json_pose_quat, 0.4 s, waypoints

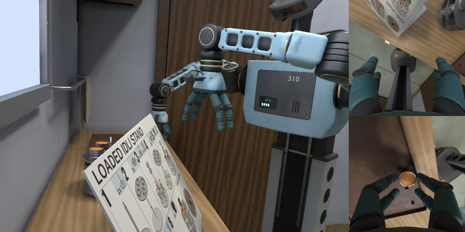R 216 -497 62, 0 1 -100, -67 75 0, 34, tips 18 -25 131, 19 25 131, -19 25 131, -19 -24 131. L 408 -58 246, 0 0 -100, 0 -100 0, 112, tips 19 66 131, 19 -66 131, -19 -66 131, -19 66 131. Base. Camera 1002 455 386, -67 -72 -17, -74 67 7
{"right": {"position": [0.216, -0.497, 0.062], "rotation": [0.003, -0.356, 0.934, 0.002], "gripper": 0.034, "thumb": [0.018, -0.025, 0.131], "index": [0.019, 0.025, 0.131], "middle": [-0.019, 0.025, 0.131], "ring": [-0.019, -0.024, 0.131]}, "left": {"position": [0.408, -0.058, 0.246], "rotation": [0.001, -1.000, 0.000, 0.002], "gripper": 0.112, "thumb": [0.019, 0.066, 0.131], "index": [0.019, -0.066, 0.131], "middle": [-0.019, -0.066, 0.131], "ring": [-0.019, 0.066, 0.131]}, "base": [0.000, 0.000, 0.000]}

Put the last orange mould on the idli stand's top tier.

{"right": {"position": [0.214, -0.497, 0.046], "rotation": [0.002, -0.357, 0.934, 0.002], "gripper": 0.026, "thumb": [0.018, -0.019, 0.131], "index": [0.019, 0.019, 0.131], "middle": [-0.019, 0.019, 0.131], "ring": [-0.019, -0.020, 0.132]}}
